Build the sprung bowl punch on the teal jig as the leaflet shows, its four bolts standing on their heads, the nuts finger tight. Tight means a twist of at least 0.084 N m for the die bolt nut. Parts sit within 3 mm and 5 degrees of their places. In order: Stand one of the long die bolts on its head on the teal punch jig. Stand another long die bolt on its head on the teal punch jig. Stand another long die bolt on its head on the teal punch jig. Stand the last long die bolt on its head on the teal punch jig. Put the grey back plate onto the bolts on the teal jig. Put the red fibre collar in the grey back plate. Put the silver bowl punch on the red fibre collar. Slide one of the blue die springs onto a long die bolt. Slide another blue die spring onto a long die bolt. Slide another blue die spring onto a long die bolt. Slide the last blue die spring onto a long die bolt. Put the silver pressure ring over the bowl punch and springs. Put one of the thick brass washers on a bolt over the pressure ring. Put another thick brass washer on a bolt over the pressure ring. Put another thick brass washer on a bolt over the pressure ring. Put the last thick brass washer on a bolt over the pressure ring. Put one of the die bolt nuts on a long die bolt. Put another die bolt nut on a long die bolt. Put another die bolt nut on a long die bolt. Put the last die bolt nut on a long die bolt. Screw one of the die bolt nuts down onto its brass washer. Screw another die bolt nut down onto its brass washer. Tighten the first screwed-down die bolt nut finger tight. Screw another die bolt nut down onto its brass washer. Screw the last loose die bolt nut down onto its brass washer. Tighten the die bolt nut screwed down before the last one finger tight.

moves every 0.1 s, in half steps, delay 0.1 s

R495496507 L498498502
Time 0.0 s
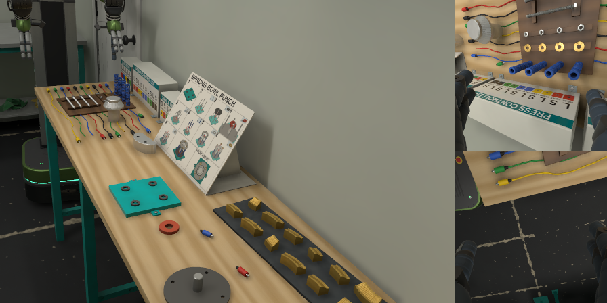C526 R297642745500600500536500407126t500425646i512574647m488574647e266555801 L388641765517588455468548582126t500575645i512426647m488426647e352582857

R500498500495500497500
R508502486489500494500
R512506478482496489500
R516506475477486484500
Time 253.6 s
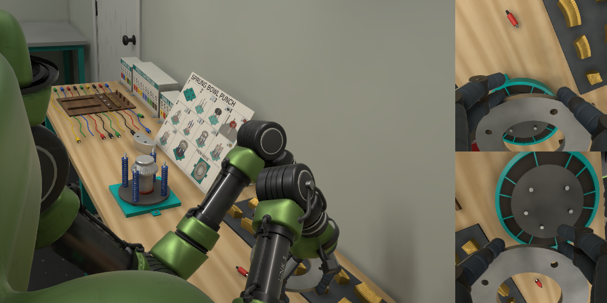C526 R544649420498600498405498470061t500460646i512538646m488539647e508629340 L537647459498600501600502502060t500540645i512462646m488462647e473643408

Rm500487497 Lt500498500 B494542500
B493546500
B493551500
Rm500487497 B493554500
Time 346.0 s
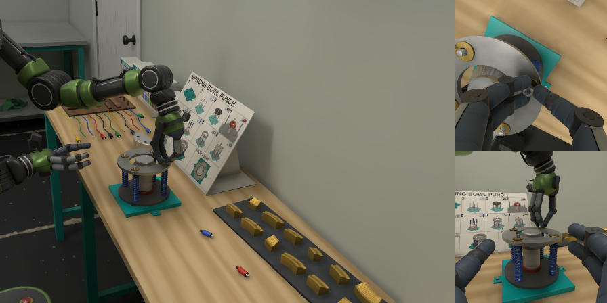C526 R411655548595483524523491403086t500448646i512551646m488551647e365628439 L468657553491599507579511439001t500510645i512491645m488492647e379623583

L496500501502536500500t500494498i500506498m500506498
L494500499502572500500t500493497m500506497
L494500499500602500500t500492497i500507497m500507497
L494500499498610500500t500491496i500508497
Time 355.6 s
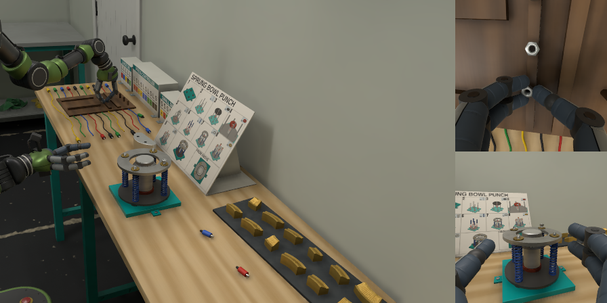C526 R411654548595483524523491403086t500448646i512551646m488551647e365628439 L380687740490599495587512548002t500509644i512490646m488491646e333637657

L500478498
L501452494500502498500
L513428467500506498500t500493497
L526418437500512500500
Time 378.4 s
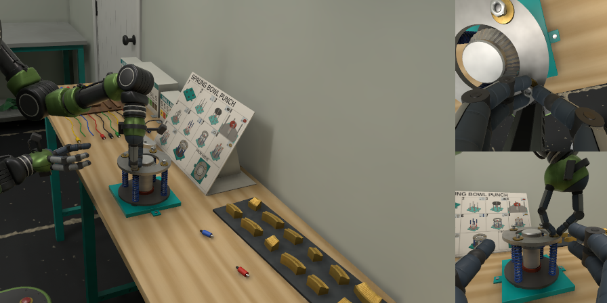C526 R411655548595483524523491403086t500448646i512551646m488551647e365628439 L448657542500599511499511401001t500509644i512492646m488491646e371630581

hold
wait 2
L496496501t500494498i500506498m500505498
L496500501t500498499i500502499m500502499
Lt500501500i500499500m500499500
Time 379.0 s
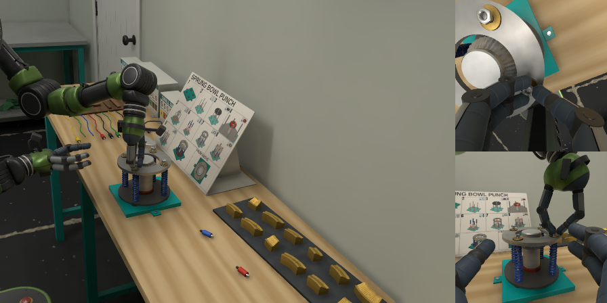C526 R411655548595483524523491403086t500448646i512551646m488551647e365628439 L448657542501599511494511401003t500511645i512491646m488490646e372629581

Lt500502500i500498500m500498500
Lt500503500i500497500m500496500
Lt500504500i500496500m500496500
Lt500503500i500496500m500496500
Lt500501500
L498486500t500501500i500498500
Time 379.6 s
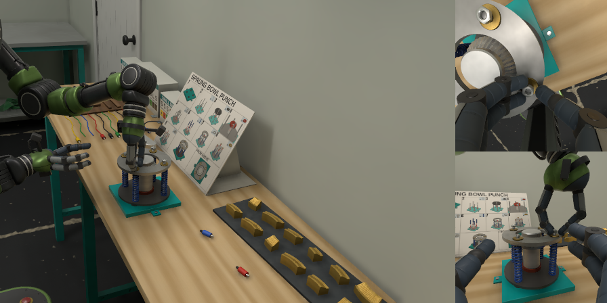C526 R411655548595483524523491403086t500448646i512551646m488551647e365628439 L448657542501599511494511401011t500514645i512487646m488486646e372629581

L498462500t500501500i500498500m500499500
L497442521502494500500t500502500
L497434555500480500500t500502501m500499501
L498442594500466502500
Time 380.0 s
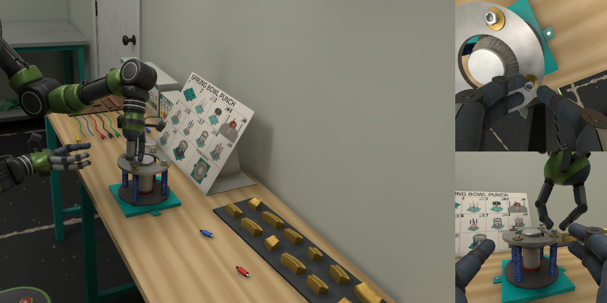C526 R411655548595483524523491403086t500448646i512551646m488551647e365628439 L448651543501599512495512401014t500516645i512485646m488485646e373628582

L502456619500458502500
L504468631500456502500
L505478637500458500500
L501484638500460500500
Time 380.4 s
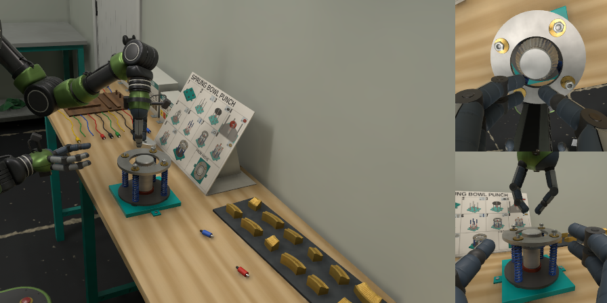C526 R411655548595483524523491403086t500448646i512551646m488551647e365628439 L449644563497599511519511402016t500517646i512484646m488484647e374630591

L497488638500460500500
L495488637500462502500
L491492637500462502500
L487494638500464502500
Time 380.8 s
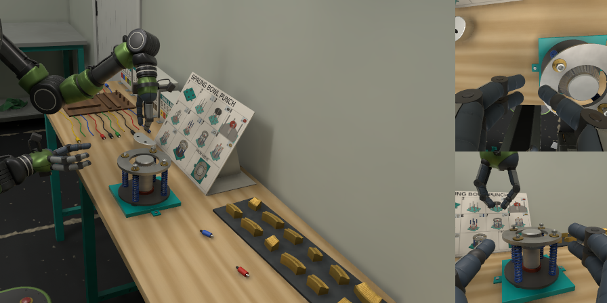C526 R411655548595483524523491403086t500448646i512551646m488551647e365628439 L449642586494599509541511409016t500517646i512484646m488484647e373632602

L483498639500464500500
L479498640502464500500
L477502638502464500500
L473504637502466500500
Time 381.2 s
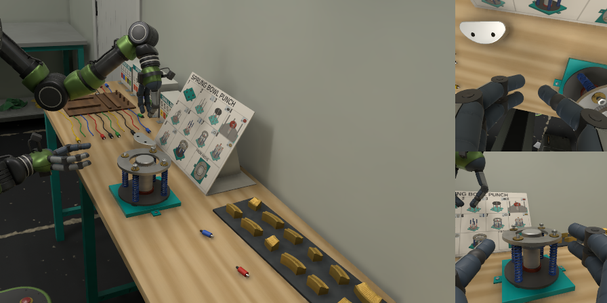C526 R411655548595483524523491403086t500448646i512551646m488551647e365628439 L447641610492599508559511420016t500517646i512484646m488484647e370634613

L470504635500466500500
L466506634500466500500
L462508634500466500500
L458510633502468500500
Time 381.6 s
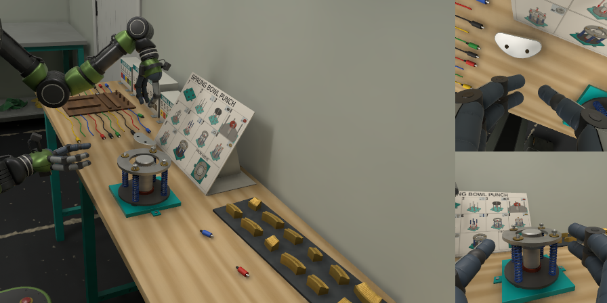C526 R411655548595483524523491403086t500448646i512551646m488551647e365628439 L442642633491599506574511434016t500517646i512484646m488484647e366636623

L456510633502468500500
L454512632502468500500
L451514630500468500500
L449516627500468502500
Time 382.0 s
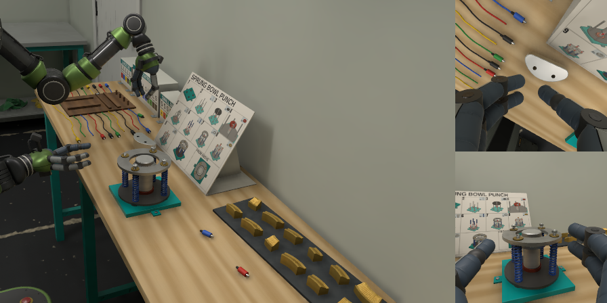C526 R411655548595483524523491403086t500448646i512551646m488551647e365628439 L435645656490599504586511449016t500517646i512484646m488484647e361636632

L445518627500468502500
L442520626502468500500
L440520624502470500500
L436522621502470500500
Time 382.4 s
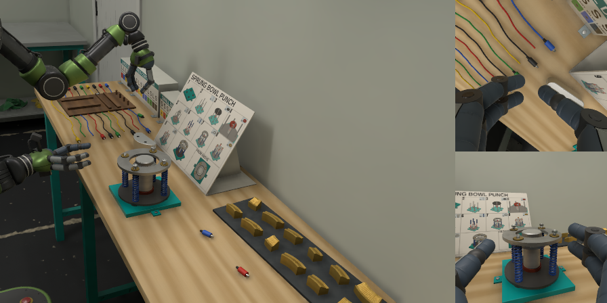C526 R411655548595483524523491403086t500448646i512551646m488551647e365628439 L426648677489599502594511467016t500517646i512484646m488484647e356636640

L435522619502470500500
L431524617502468500500
L429526618502468500500
L427528616502468500500
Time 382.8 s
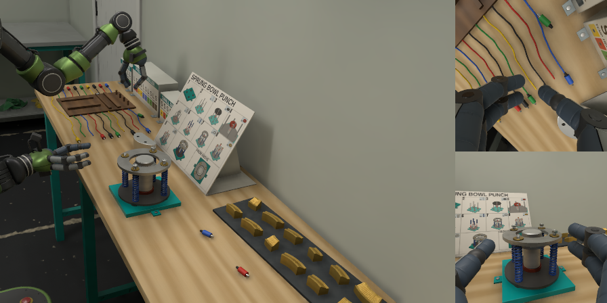C526 R411655548595483524523491403086t500448646i512551646m488551647e365628439 L415652698488599500598511484016t500517646i512484646m488484647e350636648

L426530612502470500500
L424530611502470500500
L421532607502470500500
L417534606502468500500
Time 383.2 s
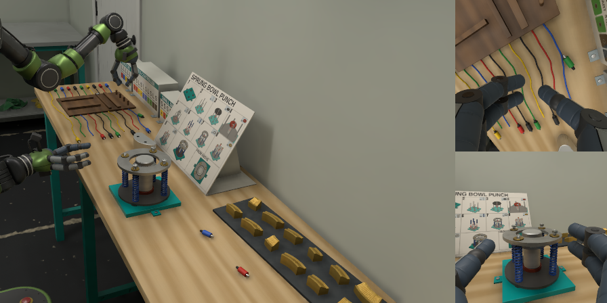C526 R411654548595483524523491403086t500448646i512551646m488551647e365628439 L403657718489599498599511502016t500517646i512484646m488484647e344634655

L414536604502468502500
L414538602502468502500
L413540598502470500500
L413542596502470500500
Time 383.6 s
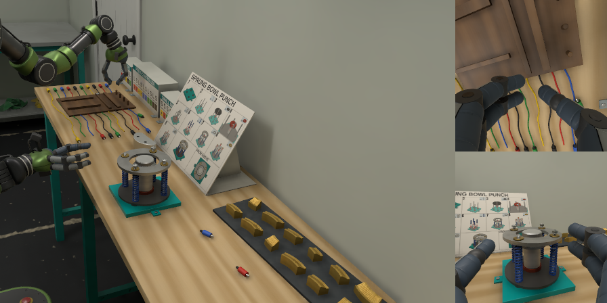C526 R411654548595483524523491403086t500448646i512551646m488551647e365628439 L389664736489599497597512521016t500517646i512484646m488484647e338632662

L411546595502470500500
L414548592502468500500
L422554587502470502500
L438554574502474502500
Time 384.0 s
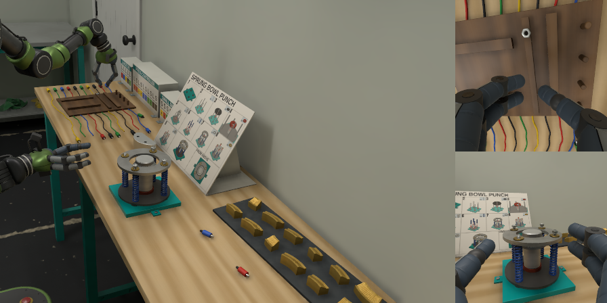C526 R411654548595483524523491403086t500448646i512551646m488551647e365628439 L374672752490599494592512538016t500517646i512484646m488484647e332627670

L460552552502482500500
L478540528
hold
hold
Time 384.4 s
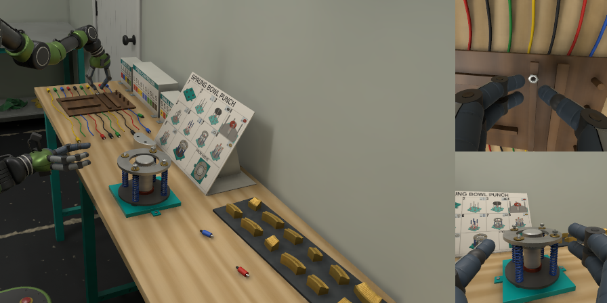C526 R411654549595483524523491403086t500448646i512551646m488551647e365628439 L367681761490599494587512548016t500517646i512484646m488484647e331623674

hold
hold
L500498498
L500500498
L499512496
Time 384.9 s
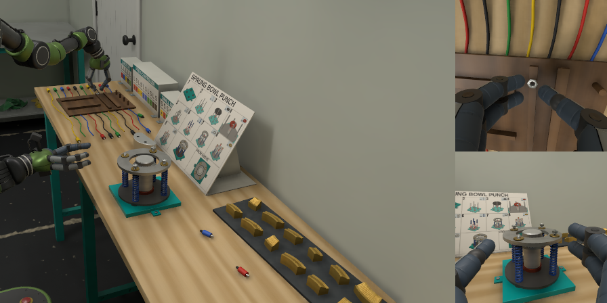C526 R411654549595483524523491403086t500448646i512551646m488551647e365628439 L367681761490599494587511548016t500517646i512484646m488484647e331623674

L501526496502500502500
L501532494
L499530496
L500518498
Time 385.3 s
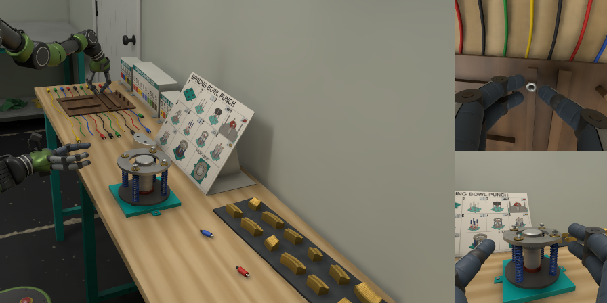C526 R411654549595483524523491403086t500448646i512551646m488551647e365628439 L368686761489599495587512548016t500517646i512484646m488484647e331624673

hold
L500500498
hold
hold
Lt500501500
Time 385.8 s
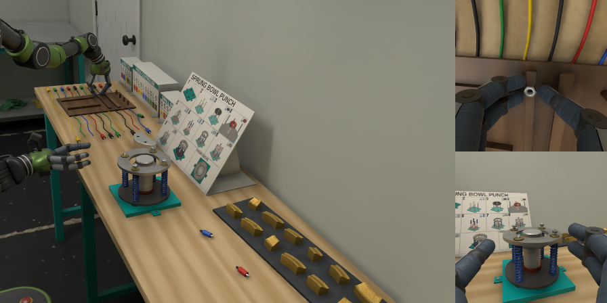C526 R411654549595483524523491403086t500448646i512551646m488551647e365628439 L368687761489599495587512548015t500517645i512484646m488484647e331624673

hold
L501500496
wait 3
Lt500497500i500503500m500505499
Lt500496500i500504500m500506499
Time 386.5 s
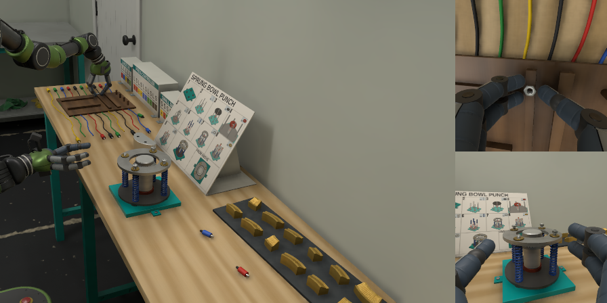C526 R411654548595483524523491403086t500448646i512551646m488551647e365628439 L368688761489599495587512548014t500516645i512485646m488485647e331624673

Lt500496500
Lt500496500i500501500m500500501
Lt500496500i500499500m500499500
Lt500497499i500502499m500503499
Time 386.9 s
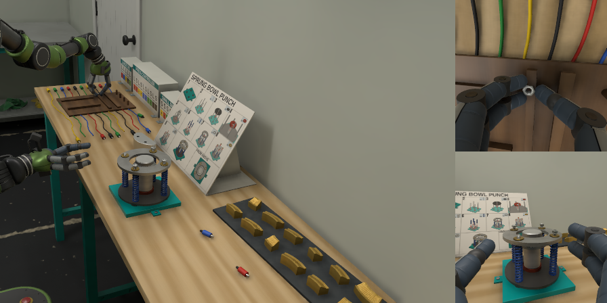C526 R411654548595483524523491403086t500448646i512551646m488551647e365628439 L368688760489599495587512548008t500512646i512486647m488487647e331624673

Lt500494497i500506498m500507497
Lt500492496i500510497m500510496
hold
Lm500508497
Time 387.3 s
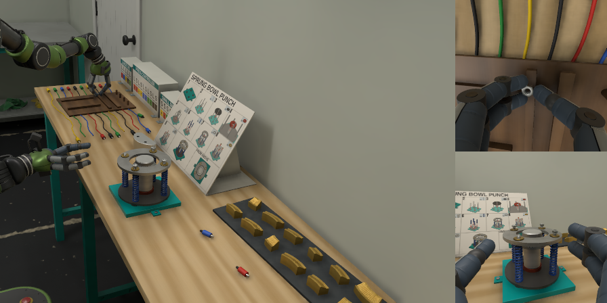C526 R411654548595483524523491403086t500448646i512551646m488551647e365628439 L368687760489599495587512548003t500510644i512489646m488491645e331624673

Lt500498499i500503499m500503499
Lt500497499
Lt500496499i500503499
hold
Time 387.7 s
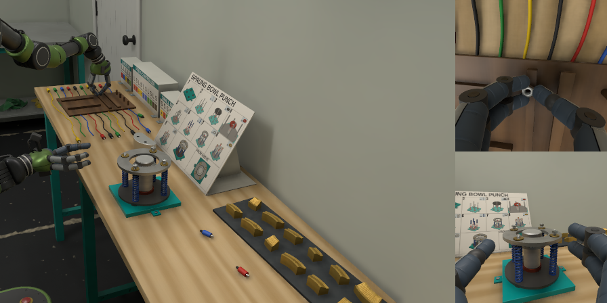C526 R411654548595483524523491403086t500448646i512551646m488551647e365628439 L368687760489599495587512548003t500510644i512490646m488491645e331624673

Lt500494498i500505499m500504499
L497488496t500493497i500506498m500505499
L497466496m500506498
L505442481500502500500
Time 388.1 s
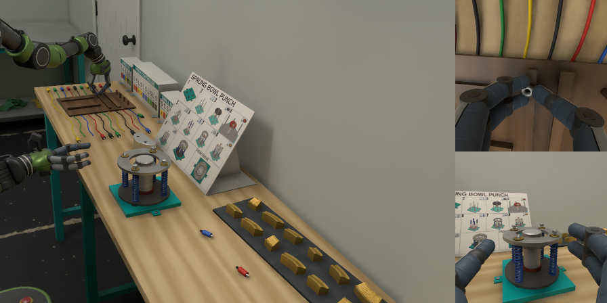C526 R411655549595483524523491403086t500448646i512551646m488551647e365628439 L368686760489599495587512548001t500509644i512490646m488491646e331624673

L519422456500506500500
L534416427500512500500t500493497i500507497m500506498
L547422407500516500500
L553430395498518500500
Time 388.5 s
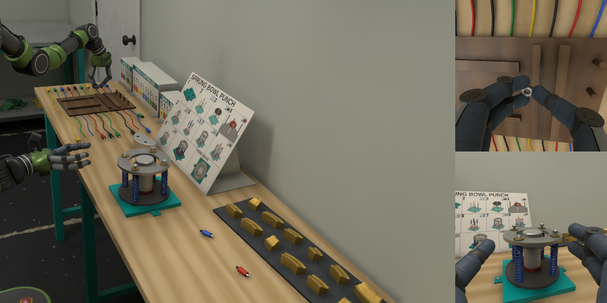C526 R411654549595483524523491403086t500448646i512551646m488551647e365628439 L372673751489599496590511543001t500509644i512490646m488492646e332631666

L558436391498520500500
L560440388498520502500
L560444388498520502500
L560448386498518502500
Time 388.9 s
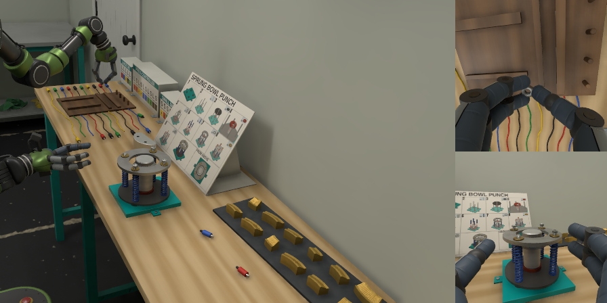C526 R411654548595483524523491403086t500448646i512551646m488551647e365628439 L383662732488599498594512532001t500509644i512490646m488492646e335637657

L559452384498518500500
L559454382498518500500
L557456383498520500500
L555458381498520500500
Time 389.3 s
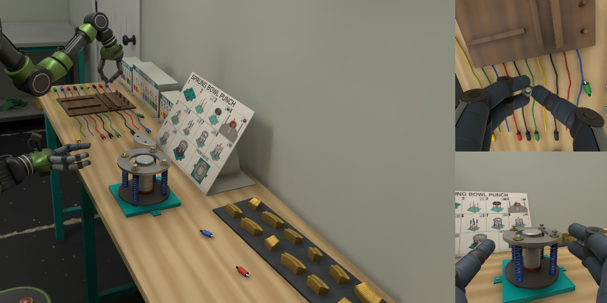C526 R411654548595483524523491403086t500448646i512551646m488551647e365628439 L393655713487599499597513522001t500509644i512490646m488492646e340641649

L553460381498520500500
L552462377498518500500
L552464377498518500500
L550466376498518500500
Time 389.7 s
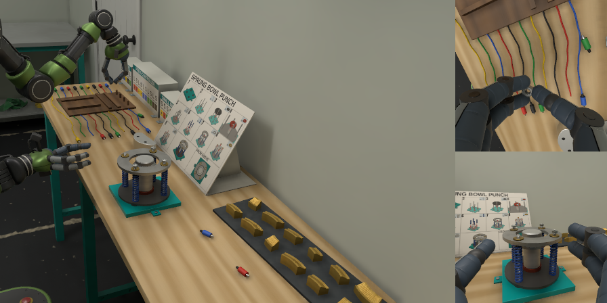C526 R411654548595483524523491403086t500448646i512551646m488551647e365628439 L402648692487599500599513511001t500509644i512490646m488492646e344643641

L548470376498518500500
L545472374498518500500
L545474374500518500500
L543476373500518500500
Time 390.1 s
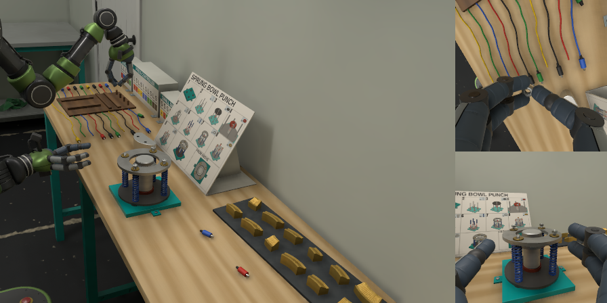C526 R411655548595483524523491403086t500448646i512551646m488551647e365628439 L410643671487599501599513500001t500509644i512490646m488492646e348644633

L543480373500518500500
L541482371498518500500
L539484372498518500500
L536486370498518500500
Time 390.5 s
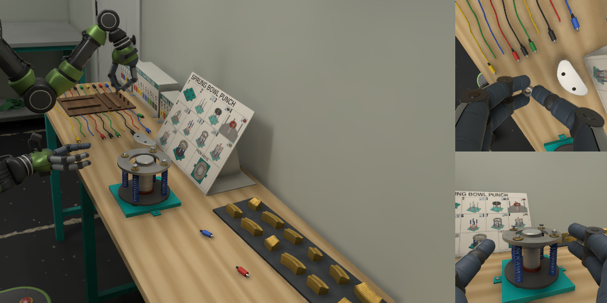C526 R411655548595483524523491403086t500448646i512551646m488551647e365628439 L418640649487599503599514489001t500509644i512490646m488492646e353644624

L534488368498518498500
L532492369500520498500
L530494369500520498500
L528498367498520500500
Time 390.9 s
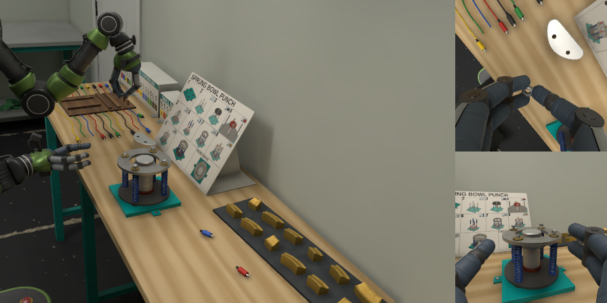C526 R411655548595483524523491403086t500448646i512551646m488551647e365628439 L424639626488599504597513478001t500509644i512490646m488492646e356644615

L528500367498518500500
L526502368498518498500
L524506368498518498500
L522510368498518498500
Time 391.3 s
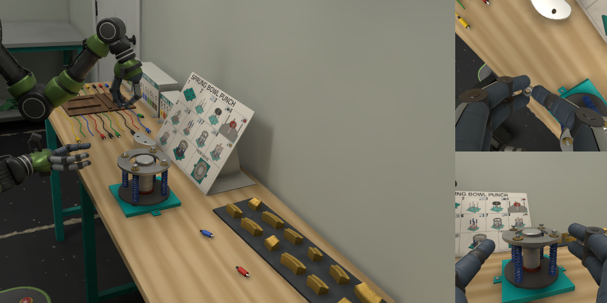C526 R411655548596483524523491403086t500448646i512551646m488551647e365628439 L429639604488599505594513468001t500509644i512490646m488492646e359643605

L520514367498520498500
L520518367498520498500
L518522369498520498500
L519526373498520498500
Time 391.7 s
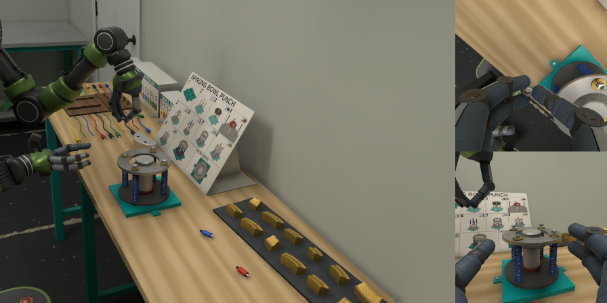C526 R411655548595483524523491403086t500448646i512551646m488551647e365628439 L433642581489599506589513457001t500509644i512490646m488492646e360642595

L515532378498518498500
L515534396498516498500
L513536423498512498500
L510528454498508498500
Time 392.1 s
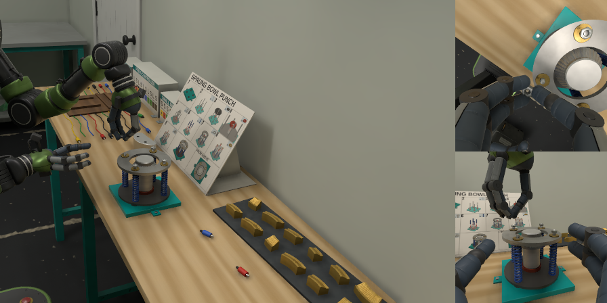C526 R411655548595483524523491403086t500448646i512551646m488551647e365628439 L436648562490599506585512448001t500509644i512490646m488492646e360641588

L504516479
hold
Lt500494498i500507497m500507497
hold
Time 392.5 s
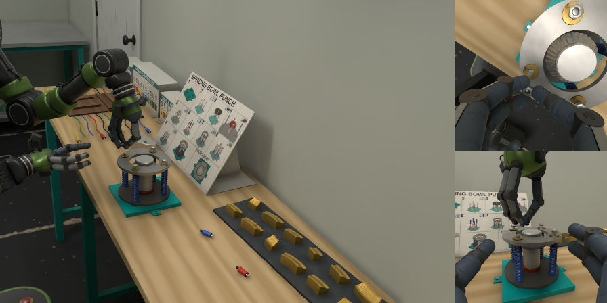C526 R411655548595483524523491403086t500448646i512551646m488551647e365628439 L437650559490599506584511447001t500509644i512490646m488492646e359641587

hold
hold
hold
L497498505
L495498505
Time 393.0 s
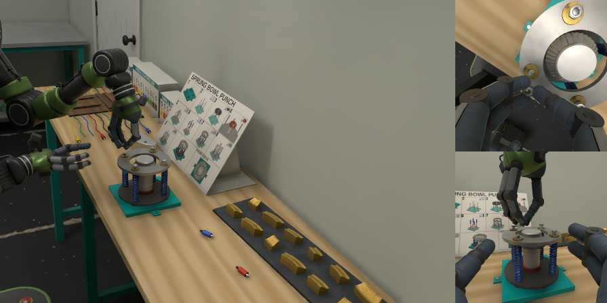C526 R411655548595483524523491403086t500448646i512551646m488551647e365628439 L437650559490599506584511447001t500510644i512491645m488492645e359641587

hold
hold
hold
L501512506
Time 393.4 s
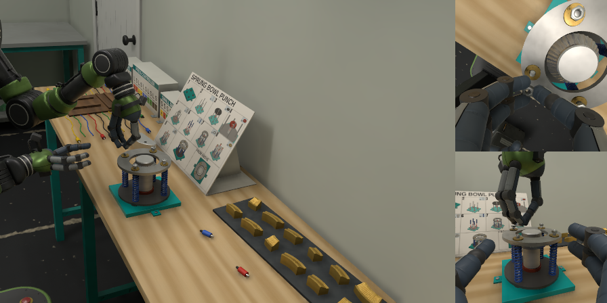C526 R411655548595483524523491403086t500448646i512551646m488551647e365628439 L436650560490599506584511447001t500510644i512491645m488492645e359641588

L506526511502502500500
L506534513
L504532510
L501524504
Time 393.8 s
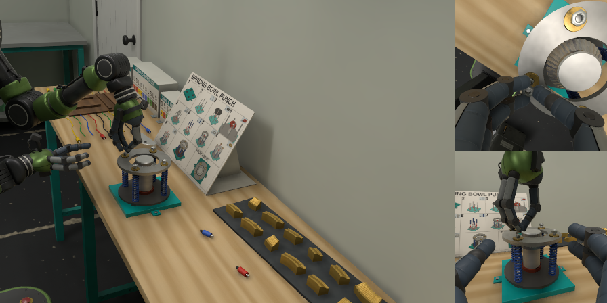C526 R411655548595483524523491403086t500448646i512551646m488551647e365628439 L438655561490599507583512446001t500510644i512491645m488492645e358643589

L498516500
L498508500
hold
hold
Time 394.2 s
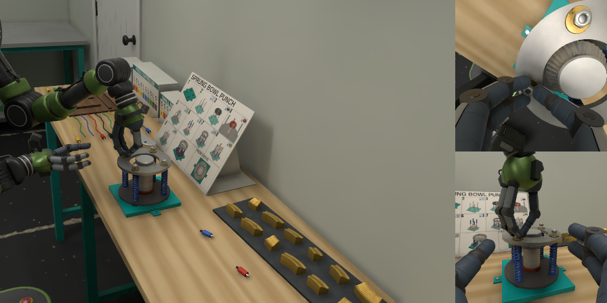C526 R411655548595483524523491403086t500448646i512551646m488551647e365628439 L438657561490599507583512446001t500510644i512491645m488493645e357643589

L496500499500536500500
L496500499500572500500
L494500499500600500500
L494500499498608500500
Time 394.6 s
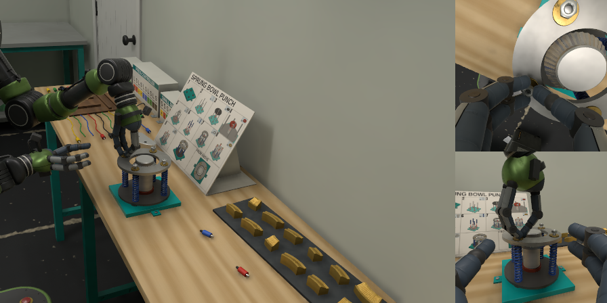C526 R411655548595483524523491403086t500448646i512551646m488551647e365628439 L438657561493599510562512422001t500510644i512491645m488493645e358642590

L494500499498610500500
L494498499498604500500
L496496499498574500500
L496492501498540500500
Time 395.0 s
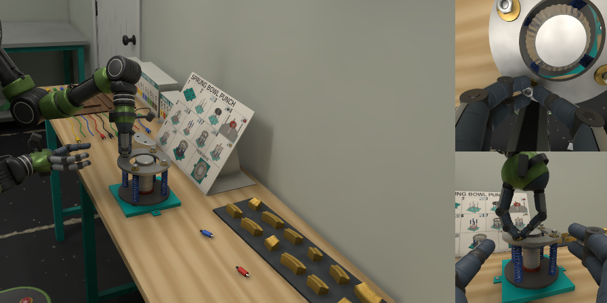C526 R411655548595483524523491403086t500448646i512551646m488551647e365628439 L437657561499599511508511401001t500510644i512491645m488493645e362640591

L498492500
L498492500t500492497m500505498
hold
hold
L498498500t500494497i500505498m500505498
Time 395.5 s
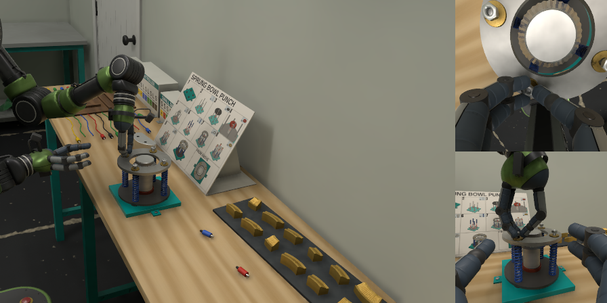C526 R411654548595483524523491403086t500448646i512551646m488551647e365628439 L437657561500599511502511401002t500510645i512490646m488492646e363640591

L498500500t500498499i500502499m500502499
Lt500501500i500499500m500499500
Lt500502500i500498500m500498500
Lt500503500i500497500m500497500
Lt500504500i500496500m500496500
hold
Lm500497500
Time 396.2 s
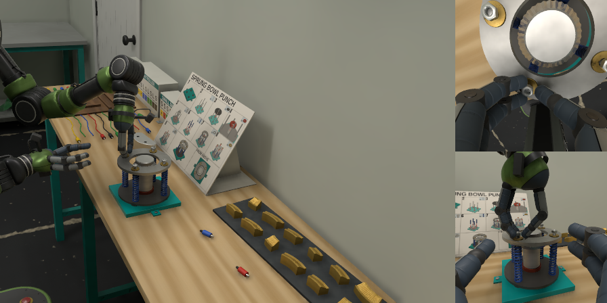C526 R411655548595483524523491403086t500448646i512551646m488551647e365628439 L437657561500599511502511401010t500514645i512486646m488488646e363640591

L496488503i500501500
L496468503502500500500
L496458523500492498500
L495464556498478498500t500501500i500499500m500499500
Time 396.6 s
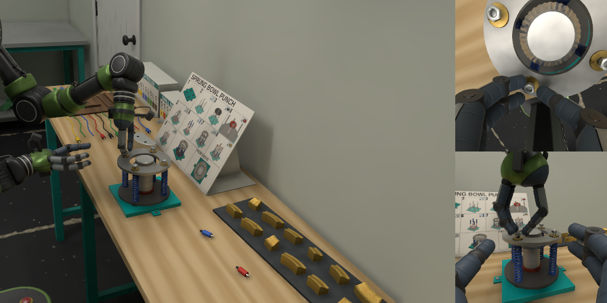C526 R411655548595483524523491403086t500448646i512551646m488551647e365628439 L437653562500599511503511401012t500515645i512487646m488486646e364639590

L496482592495466497500
L494500617493458497500t500502500m500498500
L493512625493454497500i500498501
L493522627493452497500t500501501
